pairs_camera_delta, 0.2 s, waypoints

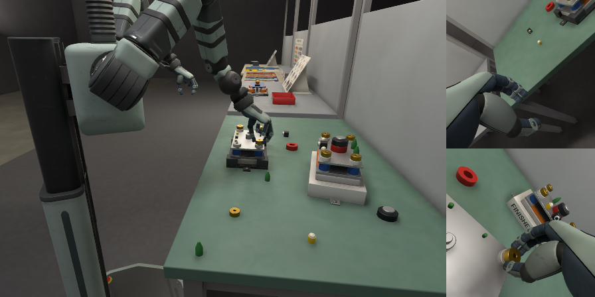R 116 -30 900, -1 93 36, 98 9 -19, 19, tips 13 24 104, 20 55 105, 5 55 105, -8 36 47. L -166 -257 1279, 0 93 36, -100 1 -2, 37, tips 12 -15 105, 20 -64 105, 5 -64 105, -8 -34 55. Base. Camera 1248, 1 -93 -37

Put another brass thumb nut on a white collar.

R: position x=+0 y=+1 z=+0 rotation rx=-0.2 ry=+21.6 rz=+8.0 grip=-15 thumb thumb_x=+1 thumb_y=+8 thumb_z=-2 index index_x=-1 index_y=-5 index_z=-1 middle middle_x=+0 middle_y=-3 middle_z=-1 ring ring_x=+0 ring_y=+0 ring_z=+0 | L: position x=+0 y=+0 z=-1 rotation rx=+0.1 ry=+0.0 rz=+0.0 thumb thumb_x=+0 thumb_y=+0 thumb_z=+0 index index_x=+0 index_y=+0 index_z=+0 middle middle_x=+0 middle_y=+0 middle_z=+0 ring ring_x=+0 ring_y=+0 ring_z=-1 | base forward=+0 left=+0 turn_left=+0.0
